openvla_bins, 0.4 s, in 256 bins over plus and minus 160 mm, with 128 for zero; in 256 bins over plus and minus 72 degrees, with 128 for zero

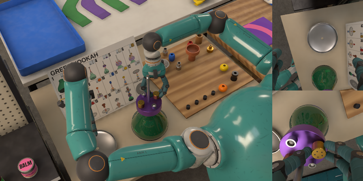R 79 11 1323, 9 80 59, 99 -14 4, 22, tips 0 -19 145, 12 20 146, -12 19 147. L -177 98 1185, 5 64 77, -31 -72 62, 126, tips 0 75 145, 12 -74 147, -12 -74 147. Base. Camera 1231, -5 -64 -76

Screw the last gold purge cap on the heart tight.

128 127 128 130 142 145 39 128 128 128 128 129 128 128 128 128 128 128 128 128 128 128 255 128 128 128 128 128 128 128 128 128 128 128 128
